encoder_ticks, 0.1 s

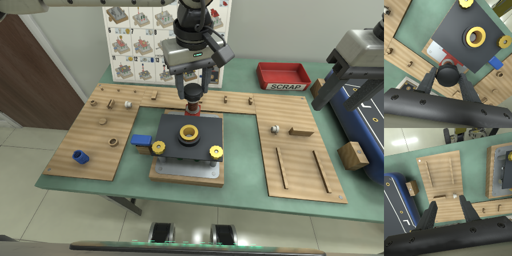R joints 103 68 -86 126 -77 100 -121, 338 -259 200, 0 0 -100, 0 100 0, 50. L joints 101 16 -97 93 -80 86 99, 423 8 148, 0 0 -100, -38 93 0, 50. Torso joints 378. Base. Head 2 55. Camera 112 2 432, 57 2 -82, 3 -100 0
3224,2825,1064,3479,1177,3185,669,50,3195,2226,946,3107,1143,3023,3169,50,378,0,0,2048,2066,2674

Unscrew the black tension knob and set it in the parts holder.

3224,2824,1064,3479,1177,3185,668,50,3206,2225,931,3105,1154,3010,3483,40,378,0,0,2048,2068,2673
